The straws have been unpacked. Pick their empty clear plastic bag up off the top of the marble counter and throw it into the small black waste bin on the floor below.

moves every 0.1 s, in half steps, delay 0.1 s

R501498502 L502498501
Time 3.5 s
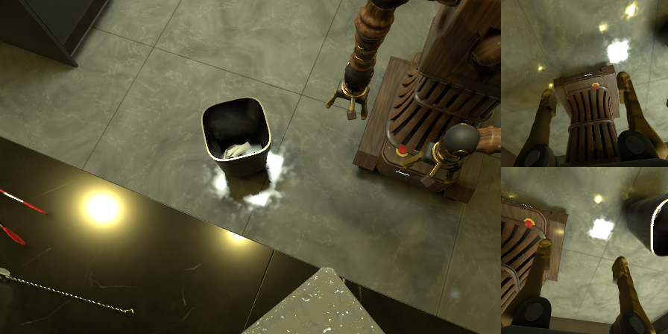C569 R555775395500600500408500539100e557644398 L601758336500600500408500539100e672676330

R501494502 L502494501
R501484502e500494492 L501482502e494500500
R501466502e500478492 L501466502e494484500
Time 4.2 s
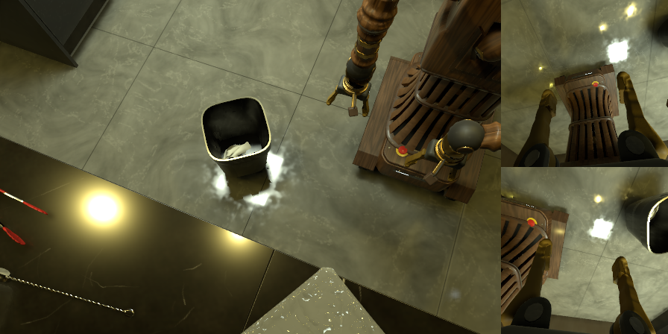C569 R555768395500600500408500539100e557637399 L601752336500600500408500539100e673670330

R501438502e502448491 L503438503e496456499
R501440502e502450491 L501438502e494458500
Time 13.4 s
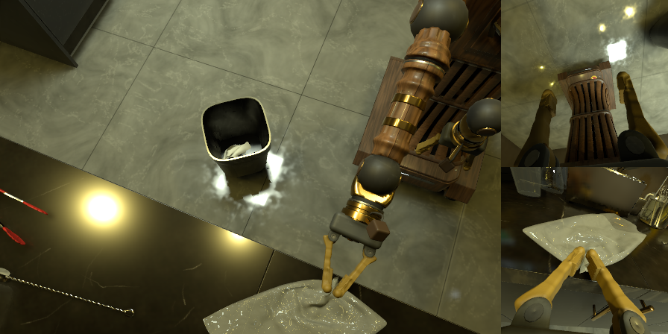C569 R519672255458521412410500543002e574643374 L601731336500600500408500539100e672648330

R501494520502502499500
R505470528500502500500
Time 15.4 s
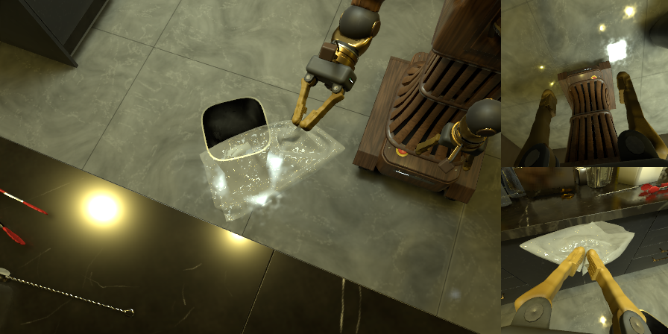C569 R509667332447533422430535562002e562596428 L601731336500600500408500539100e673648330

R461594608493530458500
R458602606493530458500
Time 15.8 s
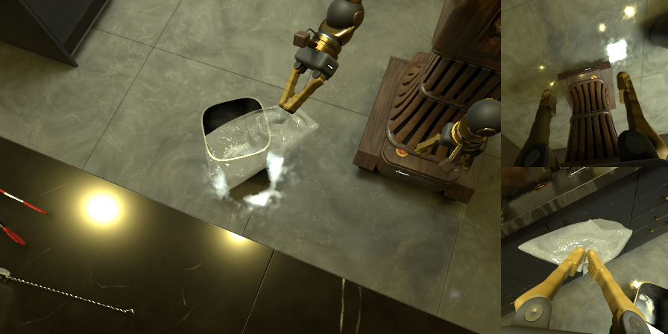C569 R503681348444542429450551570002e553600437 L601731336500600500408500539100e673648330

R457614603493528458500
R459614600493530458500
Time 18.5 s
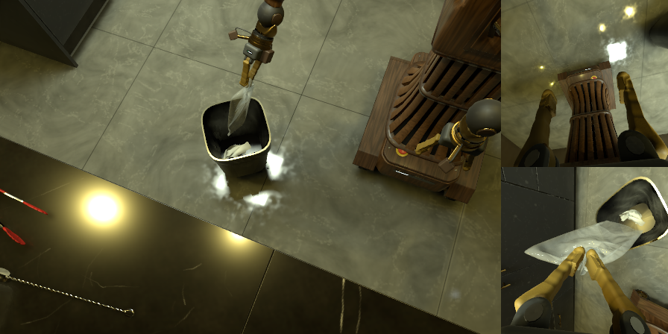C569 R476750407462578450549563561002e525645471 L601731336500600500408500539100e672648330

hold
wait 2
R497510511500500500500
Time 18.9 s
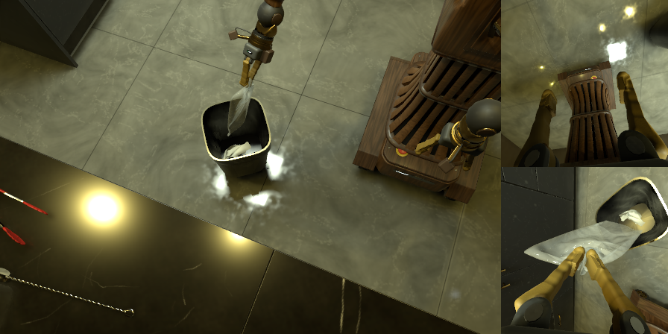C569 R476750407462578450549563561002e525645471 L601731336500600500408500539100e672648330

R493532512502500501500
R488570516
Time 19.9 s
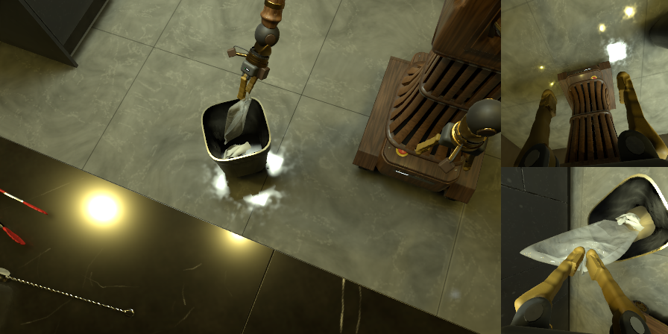C569 R472771407460577451547563561002e523665471 L601731336500600500408500539100e672648330

R500526516500500500500
R500524506
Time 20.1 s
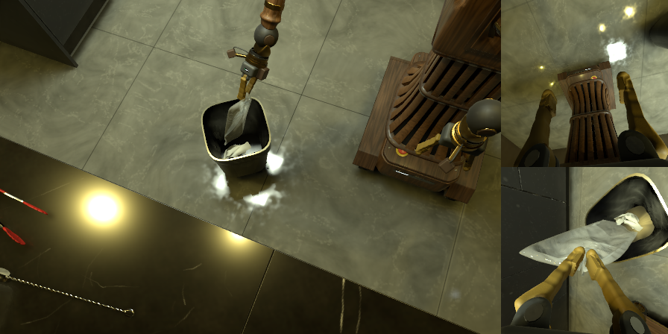C569 R472773409461577451547563561002e523669473 L601731336500600500408500539100e672648330

R499540502
R497564503
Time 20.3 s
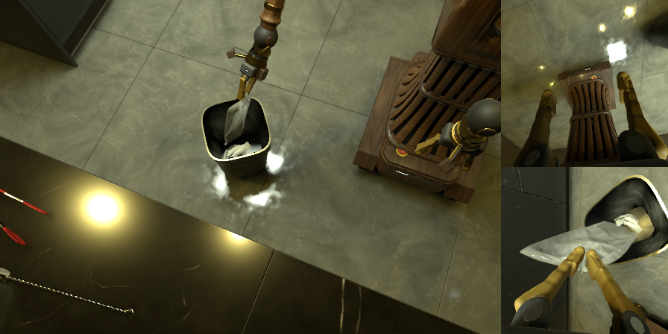C569 R471775409460577451547564561002e523670472 L601731336500600500408500539100e672648330

R496586507
R495612512
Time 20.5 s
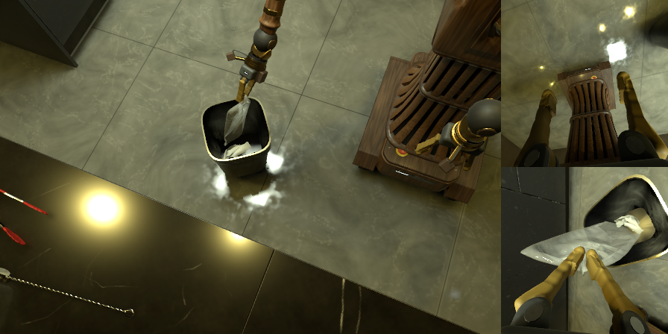C569 R470778409459577451547564561002e522672469 L601731336500600500408500539100e672648330

R495630512
R494634510
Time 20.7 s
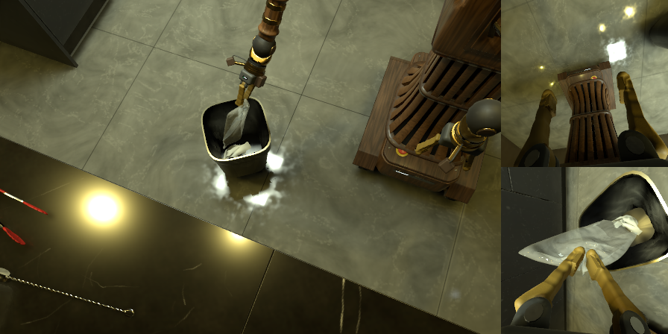C569 R469787410459577451547564561002e522676463 L601731336500600500408500539100e673648330

R496630507502500499500
R500608506
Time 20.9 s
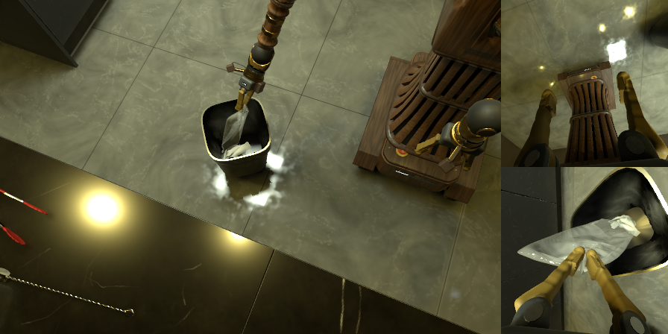C569 R468798411460577451547564561002e522685455 L601731336500600500408500539100e673648330

R503580503
R504550501
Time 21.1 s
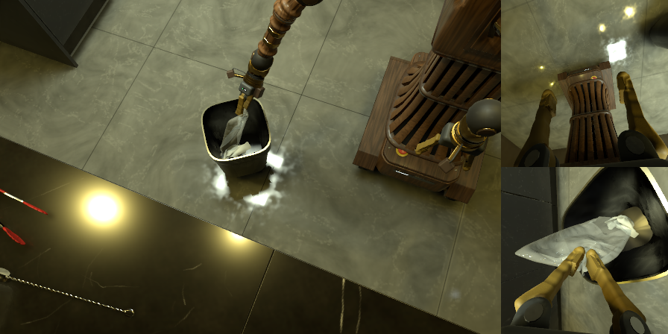C569 R467806411460577451547563561002e525695448 L601731336500600500408500539100e673648330

R506526498500500500500
hold
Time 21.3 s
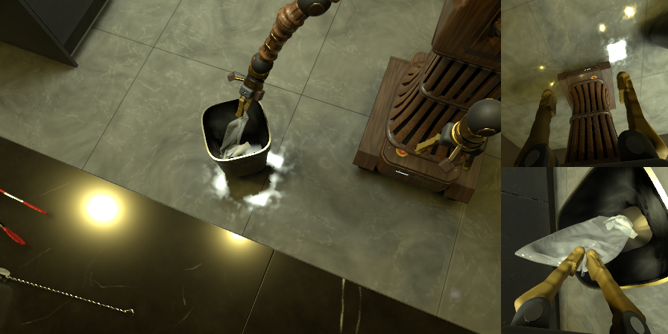C569 R467810411460578451547563561002e528702445 L601731336500600500408500539100e673648330

R506500498
hold
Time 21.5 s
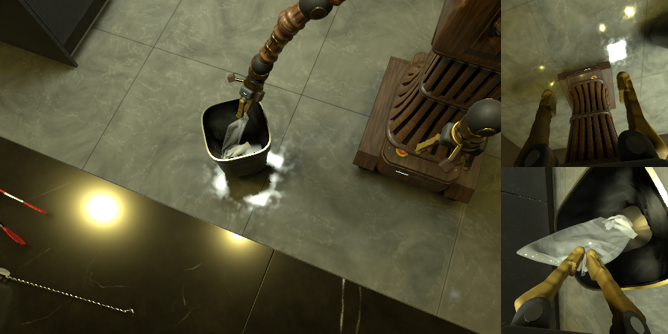C569 R467811411460578451547563561002e529704444 L601731336500600500408500539100e672648330

hold
hold
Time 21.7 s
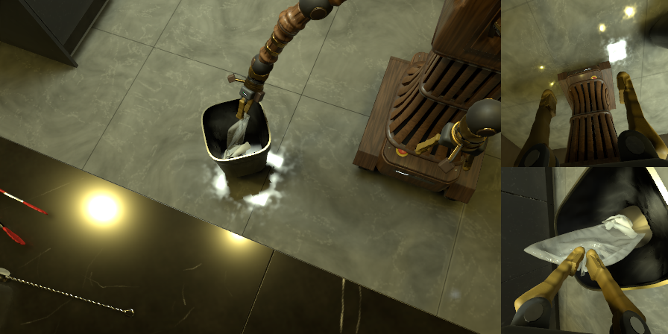C569 R467811411460578451547563561002e530704444 L601731336500600500408500539100e672648330

hold
hold
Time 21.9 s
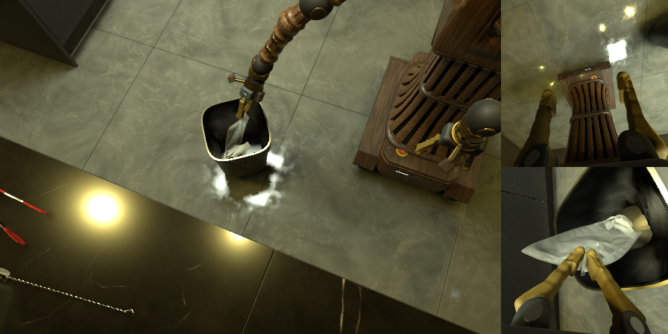C569 R467811411460578451547563561002e530704444 L601731336500600500408500539100e672648330

R506496500
hold
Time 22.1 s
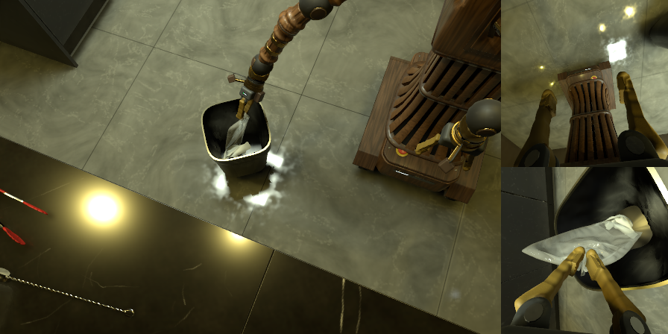C569 R467811411460578451547563561002e530704444 L601731336500600500408500539100e672648330

hold
R507496502500500500540
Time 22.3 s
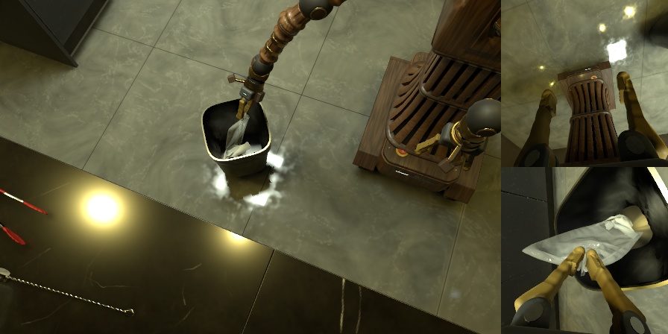C569 R467811411460578451547563561002e530704444 L601731336500600500408500539100e672648330

R505492505500500500540
R506474507500500500540
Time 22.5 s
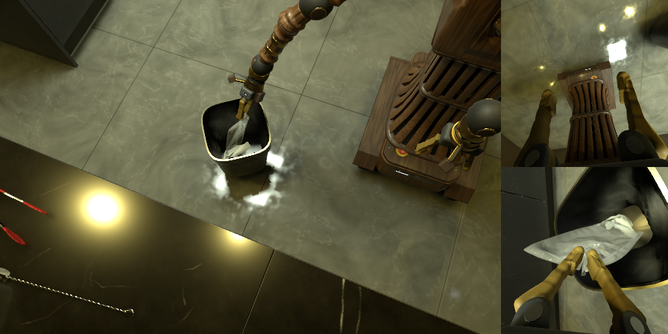C569 R467811411460578451547563561011e530704444 L601731336500600500408500539100e672648330

R506450509500500500540
R507414511500500500531
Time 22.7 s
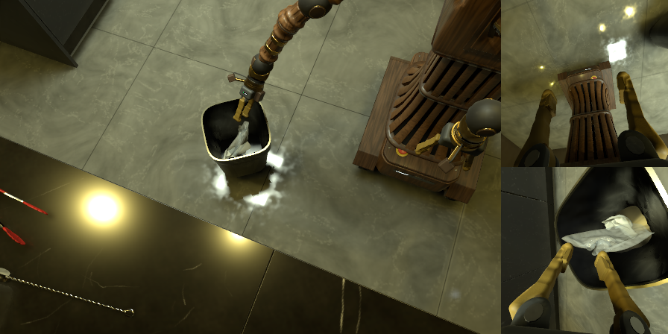C569 R467810411460578451547563562049e529703444 L601731336500600500408500539100e672648330

R509386512e459378571
R514368513500500500500
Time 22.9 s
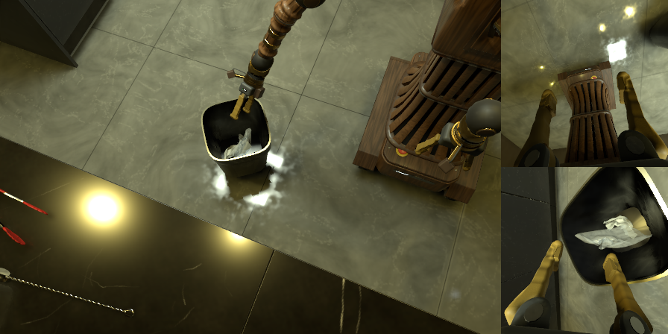C569 R467804412459578452547563561070e526696447 L601731336500600500408500539100e672648330

R518366512
R519386507
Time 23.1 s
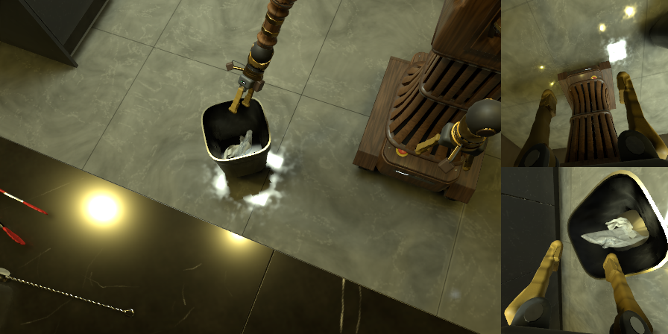C569 R467794413459578452547563561070e522686455 L601731336500600500408500539100e672648330

R518412506
R513446503
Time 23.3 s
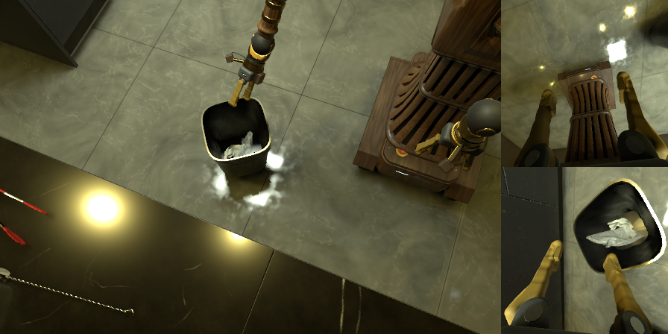C569 R468785414459578452547563562070e522677463 L601731336500600500408500539100e672648330

hold
hold
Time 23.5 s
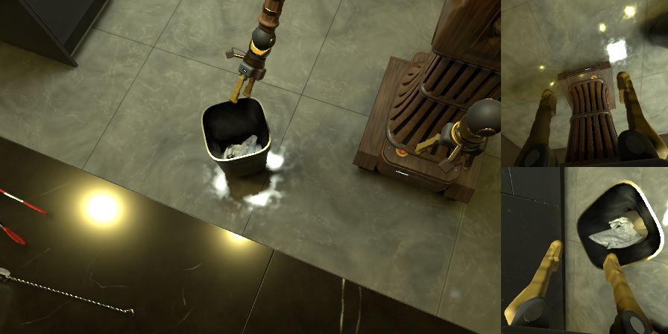C569 R469781414459578452547563562070e523674469 L601731336500600500408500539100e672648330

hold
hold
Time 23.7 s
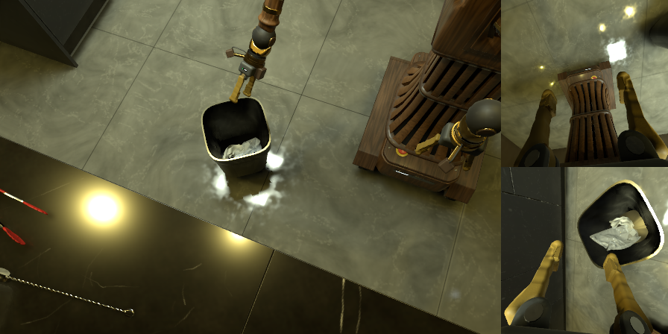C569 R469780414459578452547563562070e523673470 L601731336500600500408500539100e672648330

R502498501
hold
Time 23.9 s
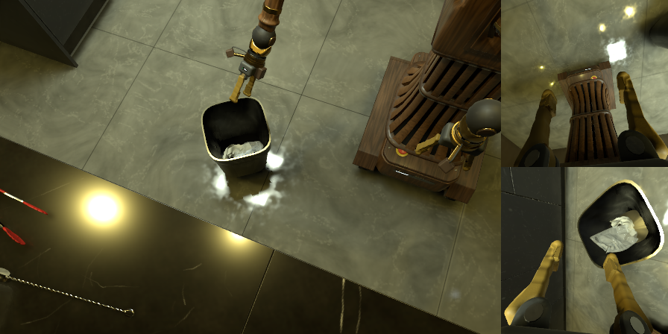C569 R469780414459578452547563562070e523673470 L601731336500600500408500539100e672648330

hold
hold
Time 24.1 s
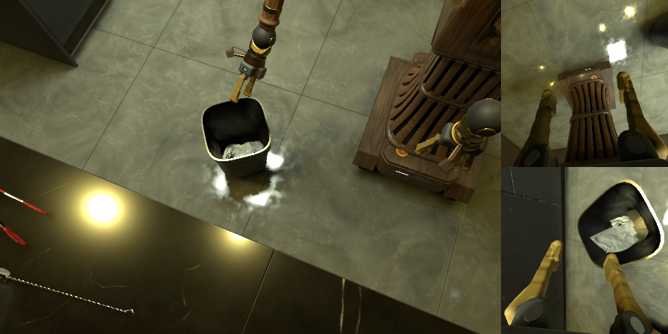C569 R469780414459578452547563562070e523673470 L601731336500600500408500539100e672648330

hold
hold
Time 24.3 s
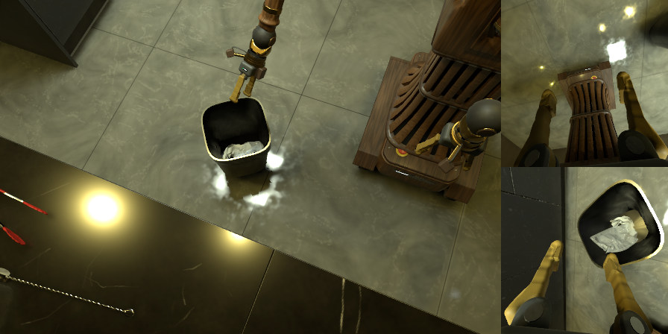C569 R469780414460578452547563562070e523673470 L601731336500600500408500539100e672648330

hold
hold
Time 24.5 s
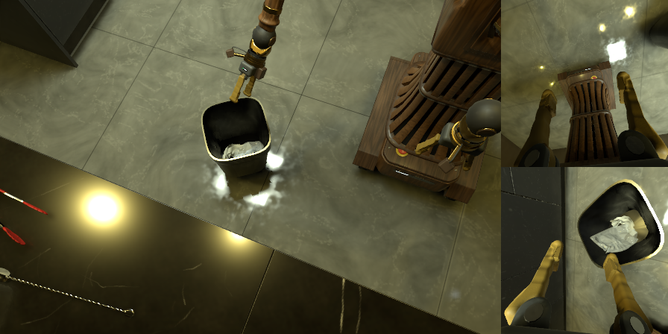C569 R469780414460578452547563562070e523673470 L601731336500600500408500539100e672648330

hold
hold
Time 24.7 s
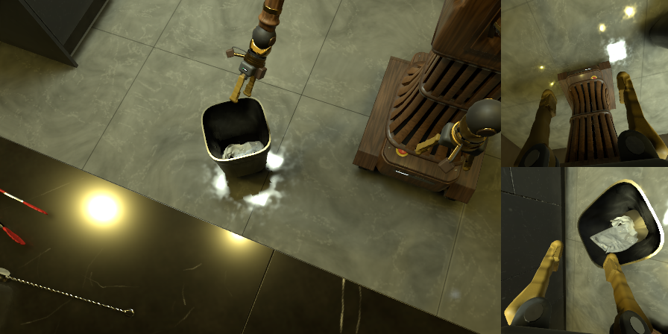C569 R469780414459578452547563562070e523673470 L601731336500600500408500539100e673648330

hold
hold
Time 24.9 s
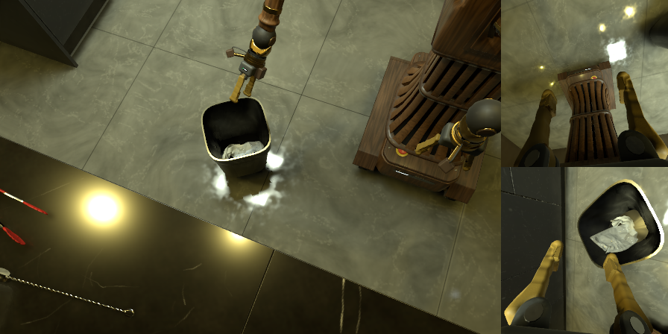C569 R469780414459578452547563562070e523673470 L601731336500600500408500539100e672648330

hold
hold
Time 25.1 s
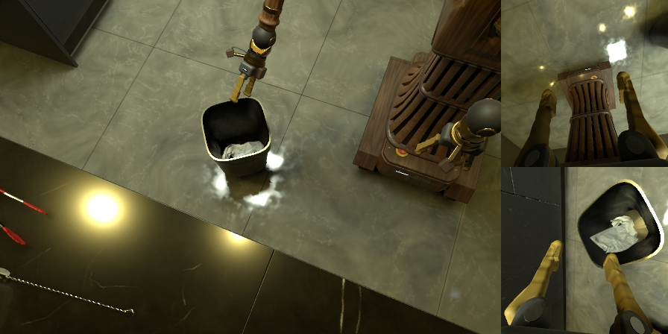C569 R469780414459578452547563562070e523673470 L601731336500600500408500539100e672648330

hold
hold
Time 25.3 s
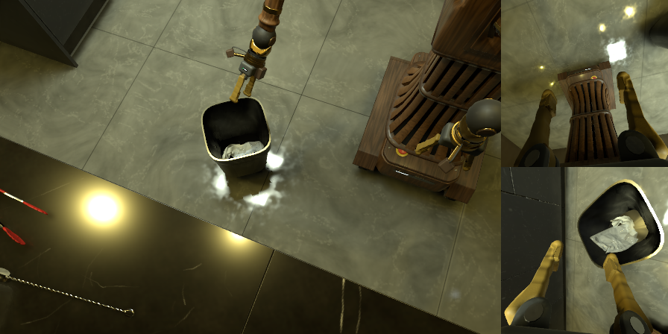C569 R469780414459578452547563562070e523673470 L601731336500600500408500539100e672648330

hold
hold
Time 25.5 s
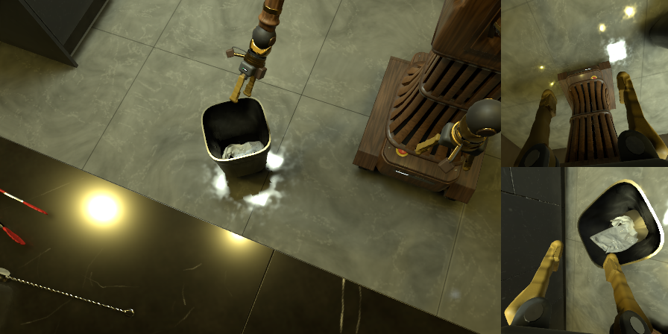C569 R469780414459578452547563562070e523673470 L601731336500600500408500539100e672648330

hold
hold
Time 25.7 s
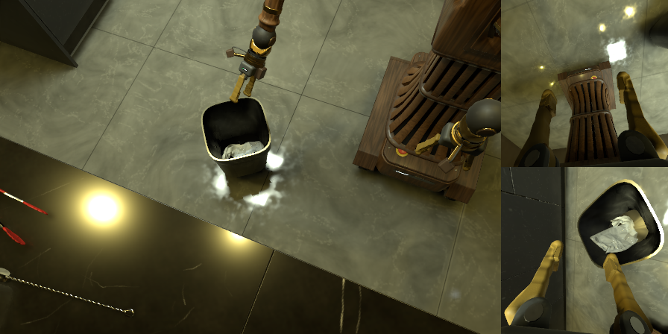C569 R469780414460578452547563562070e523673470 L601731336500600500408500539100e672648330

hold
hold
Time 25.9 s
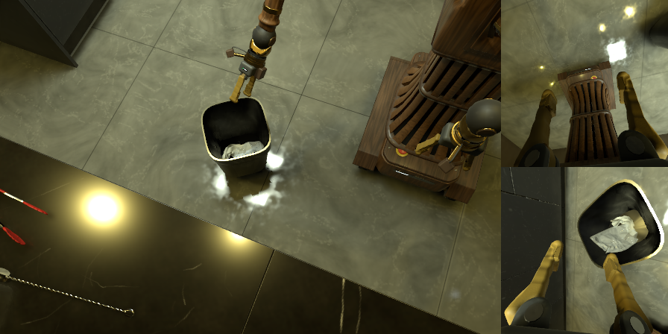C569 R469780414460578452547563562070e523673470 L601731336500600500408500539100e672648330

hold
hold
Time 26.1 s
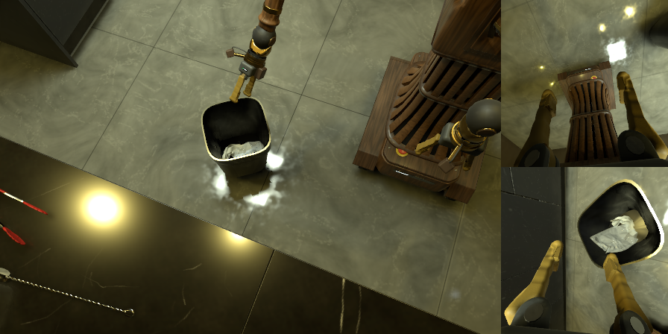C569 R469780414460578452547563562070e523673470 L601731336500600500408500539100e672648330

done
